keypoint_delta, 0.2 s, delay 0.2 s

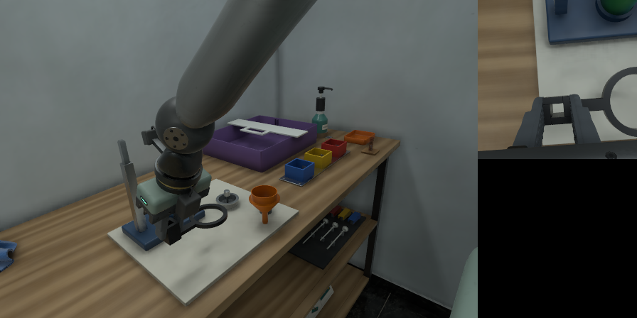R -144 302 428, -30 91 27, 68 1 73, 25. Base. Camera 418, -2 38 92, 100 6 0

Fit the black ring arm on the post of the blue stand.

R481402521509501509492500492 B500500500
